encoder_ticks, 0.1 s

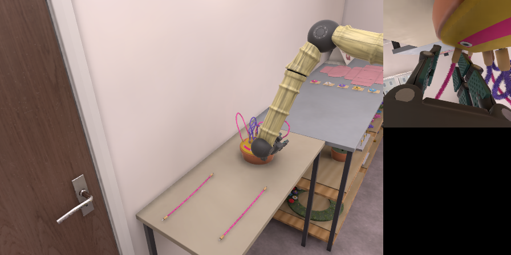R joints 103 9 25 94 85 95 20, 720 -307 96, 2 -94 -35, 85 -17 50, 34. Torso joints 743. Base. Camera 282 865 847, 56 -68 -48, -79 -61 -8
3220,2156,2333,3117,3011,3127,2276,34,743,0,0,2048

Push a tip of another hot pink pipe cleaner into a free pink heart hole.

3222,2148,2339,3118,3019,3134,2277,34,743,0,0,2048
